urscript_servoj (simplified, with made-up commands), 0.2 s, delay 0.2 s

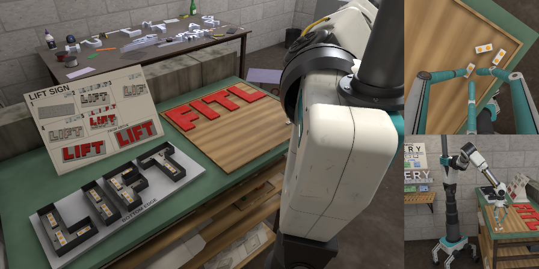R joints 51 132 -111 101 -63 38 -11, 7 -666 902, 0 0 -100, -78 62 0, 22, tips 0 -17 200, 15 9 199, -15 9 199. Torso joints 435. Base. Camera 98 352 1549, 23 -76 -60, -96 -27 -3
servoj([0.8866, 2.3118, -1.9370, 1.7658, -1.1055, 0.6654, -0.1948])
rq_move(223)
set_thumb([0.000, -0.017, 0.200])
set_index([0.015, 0.009, 0.199])
set_middle([-0.015, 0.009, 0.199])
set_torso([0.435])
set_base([0.000, 0.000, 0.0000])

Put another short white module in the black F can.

servoj([0.8829, 2.3069, -1.9323, 1.7660, -1.1063, 0.6647, -0.1883])
set_middle([-0.014, 0.008, 0.199])
set_base([0.000, 0.000, -0.0001])
